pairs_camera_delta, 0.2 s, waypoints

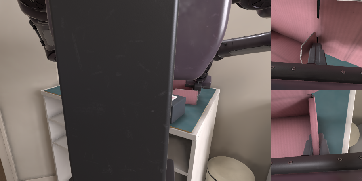R 307 16 916, 16 61 77, 96 10 -27, 9. L 86 -26 993, 54 66 52, -83 30 48, 0. Base. Camera 343, 1 -95 -32

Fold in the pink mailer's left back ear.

R: position x=-1 y=+4 z=+1 rotation rx=+0.9 ry=+0.3 rz=+0.0 grip=-3 | L: position x=+27 y=+2 z=-3 rotation rx=+0.6 ry=-0.9 rz=+2.0 | base forward=+0 left=+0 turn_left=+0.0
